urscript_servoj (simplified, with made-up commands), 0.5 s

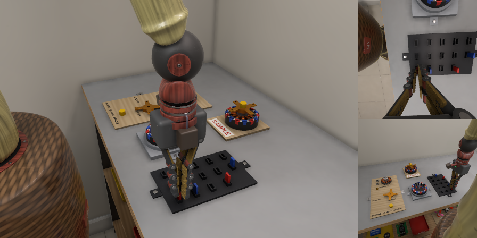R joints 5 2 42 116 0 20 69, 403 -33 41, 0 0 -100, 96 26 0, 4. Torso joints 261. Camera 335 -479 471, 13 85 -51, 99 -16 -1
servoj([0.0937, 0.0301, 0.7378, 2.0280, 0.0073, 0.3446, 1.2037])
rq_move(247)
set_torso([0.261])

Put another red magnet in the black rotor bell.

servoj([0.0394, -0.0330, 0.6867, 2.0564, 0.0042, 0.4308, 1.2438])
rq_move(255)
